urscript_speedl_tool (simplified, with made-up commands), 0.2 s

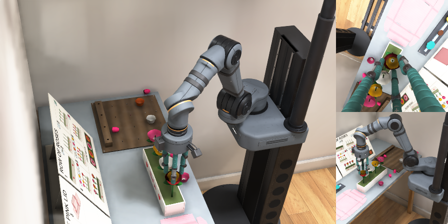R 72 1167 1101, 0 100 1, -4 1 -100, 46. Base. Camera 1332, 3 63 77, 100 -5 0

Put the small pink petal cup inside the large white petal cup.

speedl(in_tool([0.010, -0.016, -0.069, -0.03, -0.01, 0.15]), a=5)
rq_move(164)
set_base([0.000, 0.000, 0.00])
